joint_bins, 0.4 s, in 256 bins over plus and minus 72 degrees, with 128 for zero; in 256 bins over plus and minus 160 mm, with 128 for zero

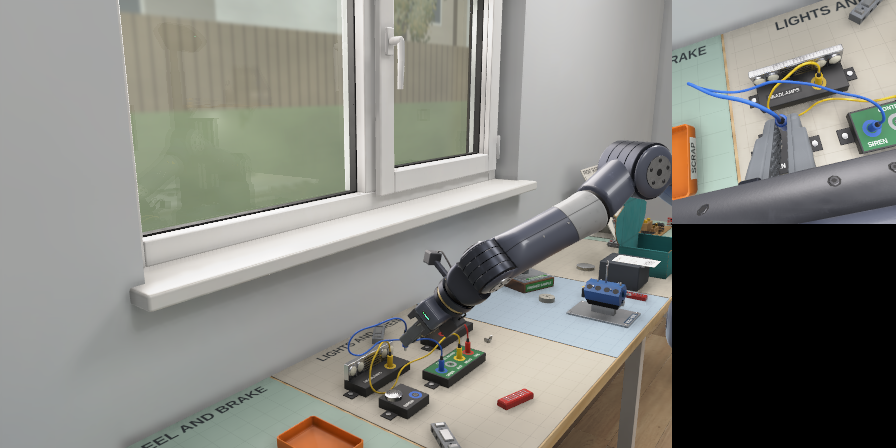R joints -64 75 34 -45 60 83, 501 581 892, 67 -2 -74, -1 -100 2, 9. Torso joints 514. Base. Camera -47 1392 1327, 65 -73 -22, -75 -66 -2

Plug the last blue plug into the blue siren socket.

124 135 130 124 124 139 1 128 128 128 128
